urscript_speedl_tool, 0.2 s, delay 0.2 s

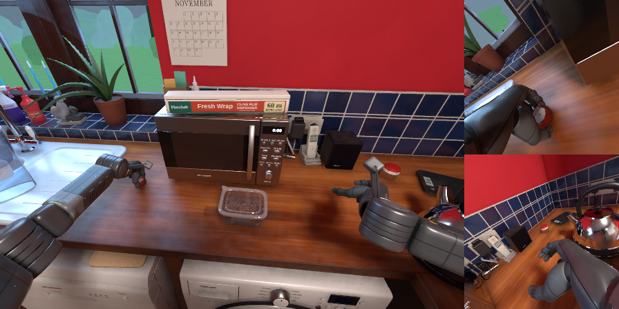R 331 397 406, -21 58 79, 97 0 25, 60, tips 15 9 125, 23 84 126, 6 84 126, -10 40 66, -21 39 60. L -386 565 618, -2 99 12, 16 12 -98, 40, tips 15 -18 124, 21 -73 125, 4 -73 125, -12 -68 122, -28 -70 109. Base. Head 0 34. Camera 1496, 0 57 82, 100 0 0

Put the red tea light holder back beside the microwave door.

speedl(in_tool([0.000, 0.000, 0.000, 0.00, 0.00, 0.00]), a=5) # right
rq_move(94) # right
set_thumb([0.000, 0.000, 0.000]) # right
set_index([0.000, 0.000, 0.000]) # right
set_middle([0.000, 0.000, 0.000]) # right
set_ring([0.000, 0.000, 0.000]) # right
set_little([0.000, 0.000, 0.000]) # right
speedl(in_tool([0.000, 0.001, -0.014, 0.00, 0.00, 0.00]), a=5) # left
rq_move(190) # left
set_thumb([0.000, 0.000, 0.000]) # left
set_index([0.000, 0.000, 0.000]) # left
set_middle([0.000, 0.000, 0.000]) # left
set_ring([0.000, 0.000, 0.000]) # left
set_little([0.000, 0.000, 0.000]) # left
set_base([0.000, 0.000, 0.00])
set_head([0.00, 0.00])
